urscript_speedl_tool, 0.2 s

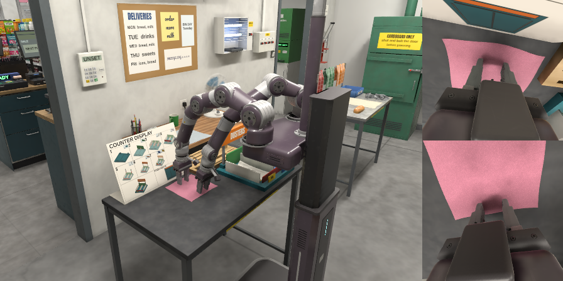R -49 810 1354, -17 97 16, 66 0 75, 40. L -156 813 1444, -1 100 0, 66 0 75, 40. Base. Camera 832, 0 37 93, 100 1 0

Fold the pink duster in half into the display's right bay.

speedl(in_tool([-0.001, -0.001, 0.005, 0.00, 0.00, 0.00]), a=5) # right
rq_move(147) # right
speedl(in_tool([0.004, -0.004, 0.007, 0.00, 0.00, 0.00]), a=5) # left
rq_move(146) # left
set_base([0.000, 0.000, 0.00])
